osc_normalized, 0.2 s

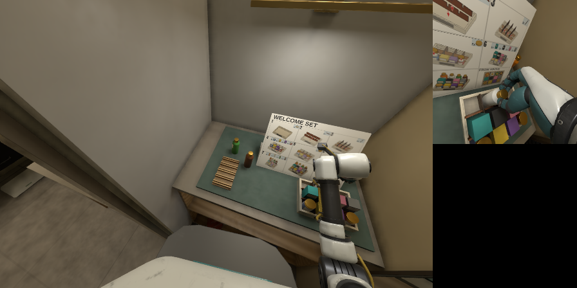R 461 -415 149, -1 1 -100, 61 -79 -2, 18, tips 15 29 124, 24 61 126, 7 62 126, -10 43 56, -22 41 51. Base. Camera 69 11 718, 65 13 -75, 20 -98 0

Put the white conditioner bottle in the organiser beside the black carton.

[-0.004, 0.002, -0.057, 0.000, 0.000, 0.000, 0.94, 0.000, 0.000, 0.000, 0.000, 0.000, 0.000, 0.000, 0.000, 0.000, 0.000, 0.000, 0.000, 0.000, 0.000, 0.000, 0.000, 0.000, 0.000]
